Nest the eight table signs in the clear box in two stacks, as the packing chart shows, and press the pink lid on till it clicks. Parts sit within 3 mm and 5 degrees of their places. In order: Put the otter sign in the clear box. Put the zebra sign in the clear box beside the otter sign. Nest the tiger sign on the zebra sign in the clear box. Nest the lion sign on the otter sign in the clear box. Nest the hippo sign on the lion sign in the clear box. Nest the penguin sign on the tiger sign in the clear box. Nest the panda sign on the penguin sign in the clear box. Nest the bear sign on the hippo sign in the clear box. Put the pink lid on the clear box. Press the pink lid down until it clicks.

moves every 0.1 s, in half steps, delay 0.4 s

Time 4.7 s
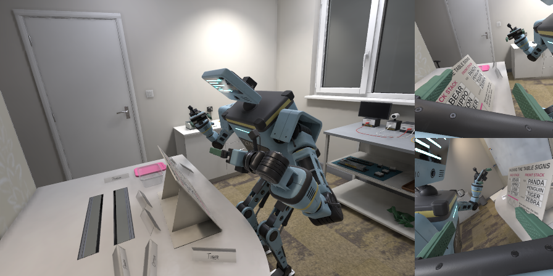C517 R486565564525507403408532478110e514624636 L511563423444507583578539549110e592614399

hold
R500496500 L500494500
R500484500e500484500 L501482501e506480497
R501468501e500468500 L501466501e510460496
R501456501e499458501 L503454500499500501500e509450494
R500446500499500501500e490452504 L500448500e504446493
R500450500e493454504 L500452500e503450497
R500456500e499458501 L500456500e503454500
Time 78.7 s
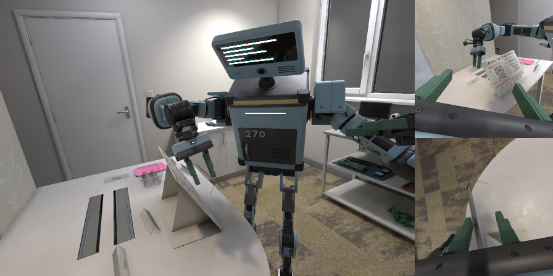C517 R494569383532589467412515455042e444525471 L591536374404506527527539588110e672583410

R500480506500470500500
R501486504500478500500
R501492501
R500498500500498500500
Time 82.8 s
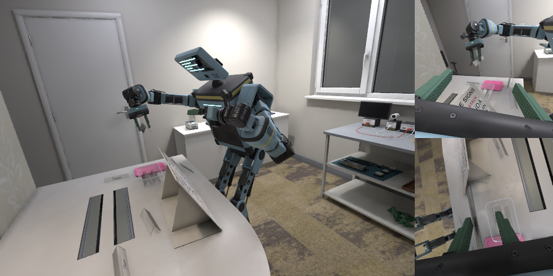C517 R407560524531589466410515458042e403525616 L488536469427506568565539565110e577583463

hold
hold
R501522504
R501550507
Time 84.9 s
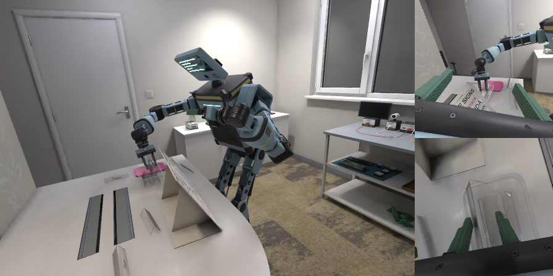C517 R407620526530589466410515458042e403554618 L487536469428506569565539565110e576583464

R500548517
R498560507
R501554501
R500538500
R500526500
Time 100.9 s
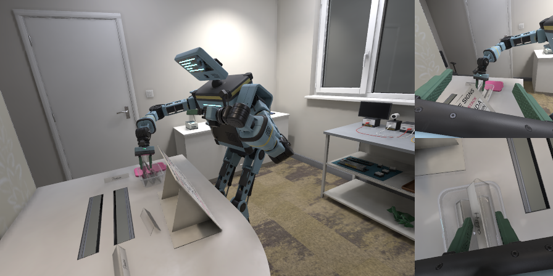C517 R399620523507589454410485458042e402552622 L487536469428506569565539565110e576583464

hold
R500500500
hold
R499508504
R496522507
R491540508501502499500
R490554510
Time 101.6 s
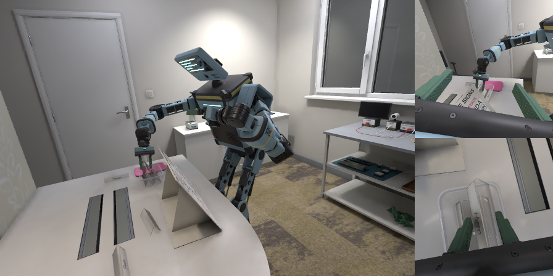C517 R399620522507589454410485458042e402552622 L487536469428506569565539565110e576583464

R493552507
R497540503e504514496
R500526500
R500520500
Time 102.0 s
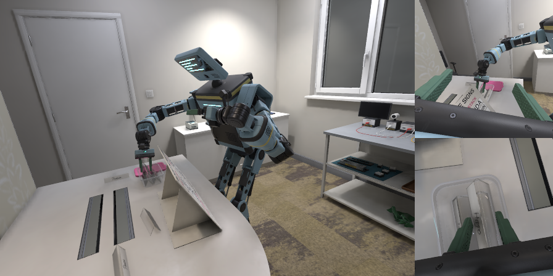C517 R398626524507589455410486459042e403555622 L487536469428506569565539565110e576583464

R500514503
R500508503
hold
hold
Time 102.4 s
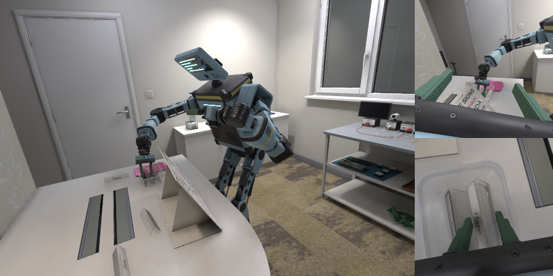C517 R397634524507589455410486458042e404559621 L487536469428506569565539565110e576583464

hold
R501504501500500500503
hold
R499496501
R499478501
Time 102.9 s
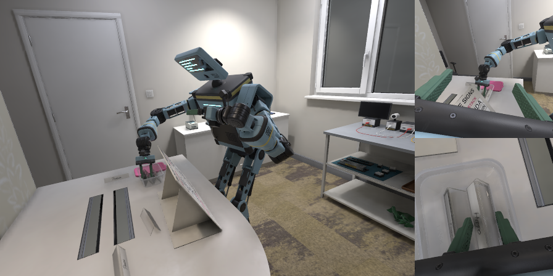C517 R397635524507589455410486459042e404560621 L487536469428506569565539565110e576583464

R500448500
R500418500
R494410503501506499500
R483414505503516497500
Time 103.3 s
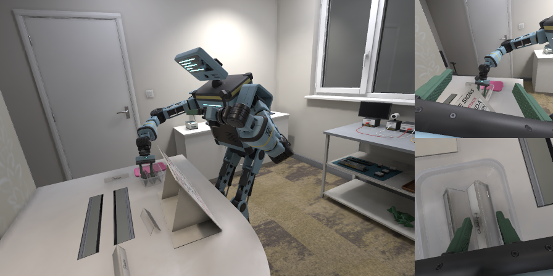C517 R397635525507589455410487459045e404560621 L487536469428506569565539565110e576583464

R474442508501524496500
R464478509503532494500e497480508
R459504512503536494500e499490504
R459510512502536493500e500498506
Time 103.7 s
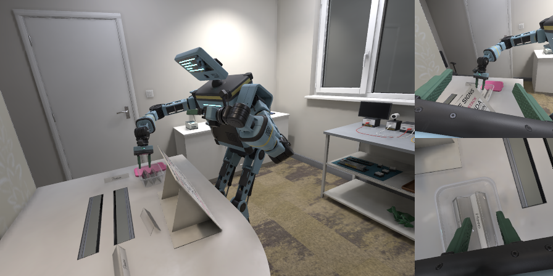C517 R396617525506589455408487462045e402552624 L487536469428506569565539565110e576583464

R459510515502536493500
R460512513502536493500
R460512513500538494500
R460510513500538494500
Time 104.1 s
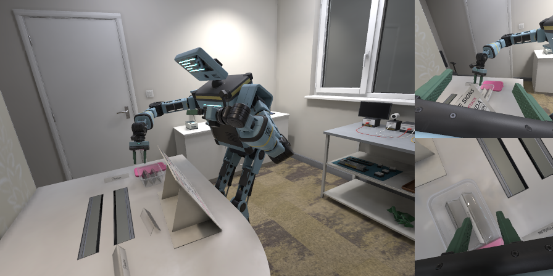C517 R388613527498590455401491486045e401547626 L487536469428506569565539565110e576583464

R459510515500536494500
R460510513499536493500
R459512512497538494500
R460512513497538494500
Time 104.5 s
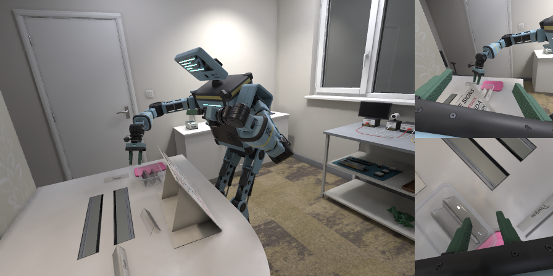C517 R379615530491590457401497514045e401548627 L487536469428506569565539565110e576583464

R460510513497536494500
R460508513499536496500
R460510513497536494500
R460510513496536496500e500500494
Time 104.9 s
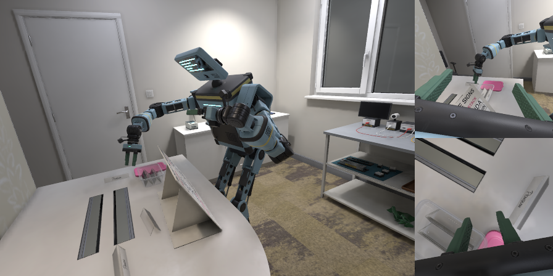C517 R370617533483590460409502541045e401549627 L487536469428506569565539565110e576583464

R460510513496538496500e500498492
R460510513496538496500
R460510513494536497500
R459510515494536497500
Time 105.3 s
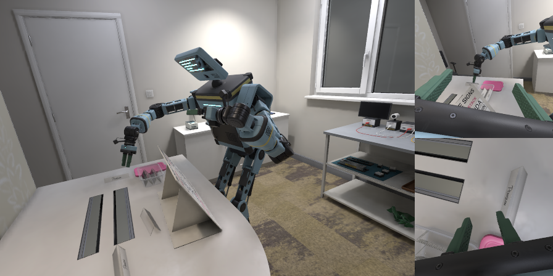C517 R361620537477590463424507565045e402550626 L487536469428506569565539565110e576583464

R463508514496534499500
R473506509496526499500
R483504505497516500500
hold
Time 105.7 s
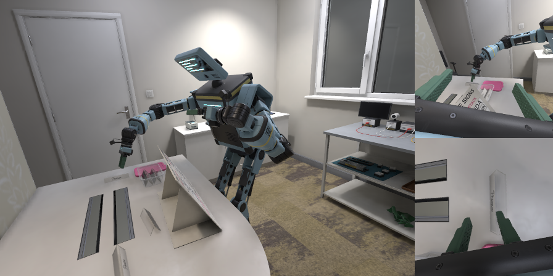C517 R352622540469589467446512583045e402551625 L487536469428506569565539565110e576583464

hold
hold
R490522498500500500506
R479546498
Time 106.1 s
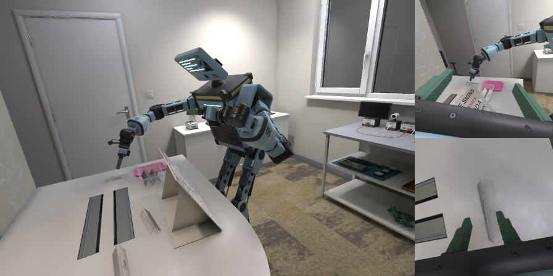C517 R347623542465589470461515591045e402552623 L487536469428506569565539565110e576583464

R475568497501498499500
R473574492
R482560495
R490536498
R496516499
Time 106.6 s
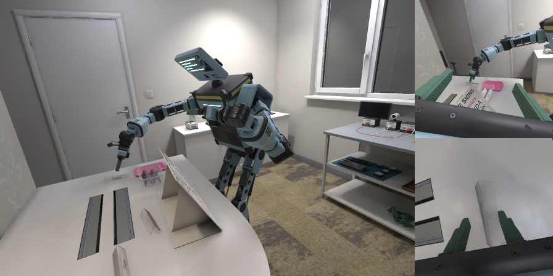C517 R345628542465589470461515591051e403555620 L487536469428506569565539565110e576583464

hold
hold
hold
R497514500497498500497
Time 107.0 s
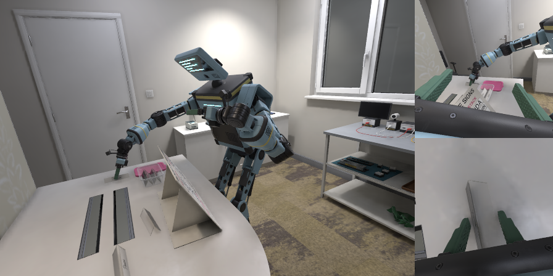C517 R341639541466589471460514591051e407563611 L488535469428506569565539565110e576583464

hold
R499514496497498500497
hold
R500514494497498497497
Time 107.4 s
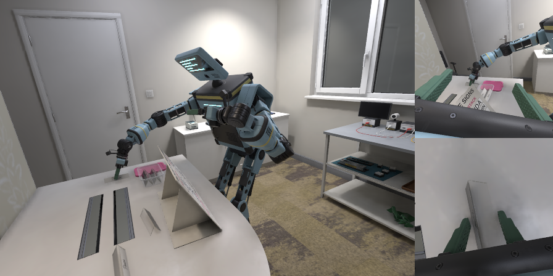C517 R341639541465589472460513591051e407563611 L488536469428506569565539565110e576583464

hold
R500512492496498499497
hold
hold
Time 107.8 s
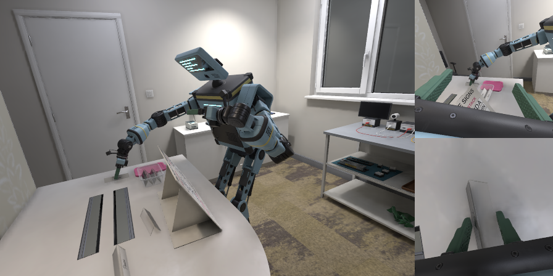C517 R340639541465589472461513591045e407563611 L488536469428506569565539565110e576583464

hold
R500510492
R500490492
R502464490
R501426496497498500500
R510404499499494501500
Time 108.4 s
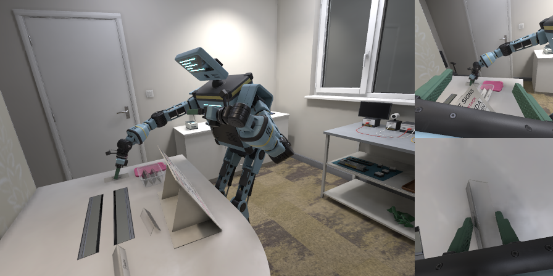C517 R340639542465590472461513591042e407563611 L488535469428506569565539565110e576583464

R524410496499482501500
R538430491500472500500
R547460488500468500500e492474532
R551486487500464500500e497486525
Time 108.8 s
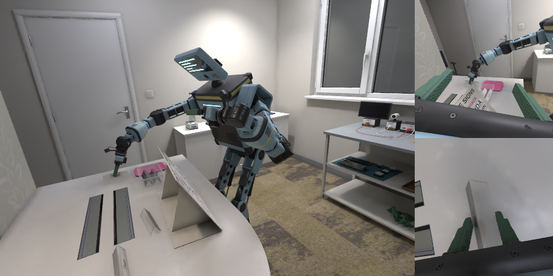C517 R340631540466589471460514590042e405559614 L487536469428506569565539565110e576583464

R553500488500464497500
R551504487500464497500
R551504487500464500500
R554504487500464500500
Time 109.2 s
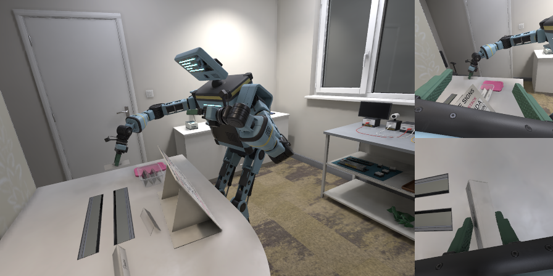C517 R348616538471589465444514582042e402550623 L487536469428506569565539565110e576583464

R555504488499464499500
R553506488499464499500
R551504490500464500500
R553504488500464500500
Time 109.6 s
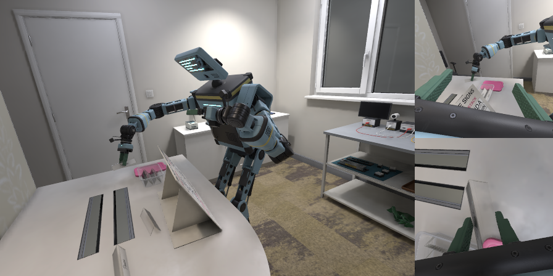C517 R359616536482589458424514563042e402550626 L487536469428506569565539565110e576583464

R554504490499464499500
R554504490499464499500
R551504490500464500500
R552504491500464500500
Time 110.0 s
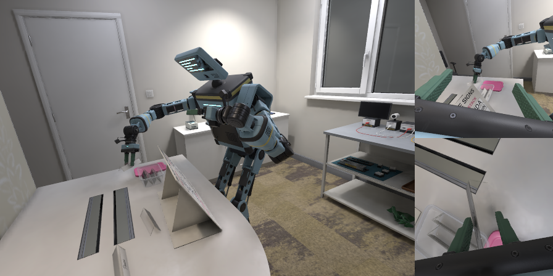C517 R371617533494589455409514540042e402552628 L487536469428506569565539565110e576583464

R552504491500464500500
R552504491500464500500
R554504490500464497500
R552502491499466499500
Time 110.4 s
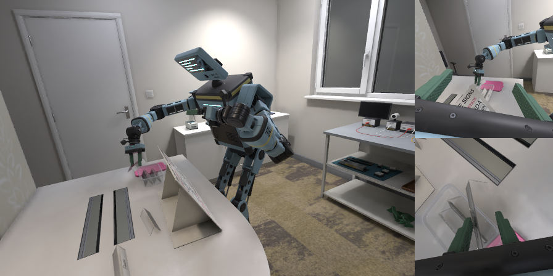C517 R383618530507589455402515513042e402554627 L487536469428506569565539565110e576583464

R551504492500466500500e502500482
R550504494500466500500
R541502494500472500500
R528502495500480500500
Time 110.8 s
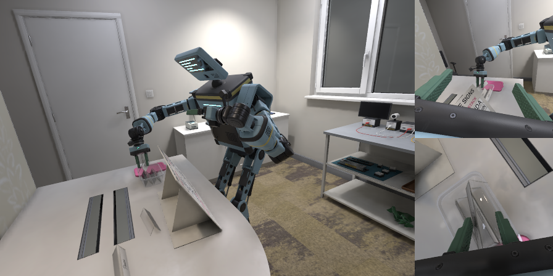C517 R395619528520589459402515486042e403556624 L487536469428506569565539565110e576583464

R514502497500488500500
R504500499
hold
hold
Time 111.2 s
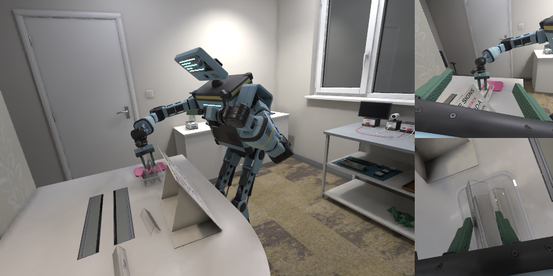C517 R405620527529589464408515463042e403556621 L487536469428506569565539565110e576583464

R503520514501502501500
R505542526503504503500
R504556521
R501556507499502501500
